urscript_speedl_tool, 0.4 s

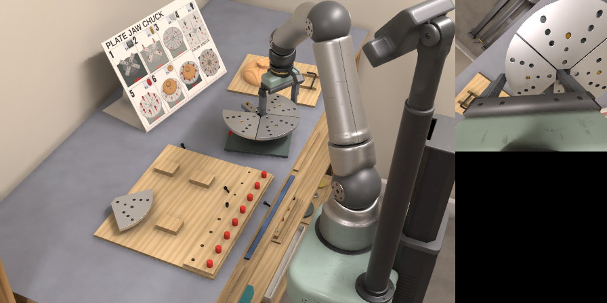R 157 1116 1536, 0 100 0, -82 0 -58, 110. Base. Camera 1205, 0 65 76, 100 0 0

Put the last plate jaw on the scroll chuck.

speedl(in_tool([0.000, 0.000, -0.030, 0.00, 0.00, 0.00]), a=5)
rq_move(0)
set_base([0.000, 0.000, 0.000])
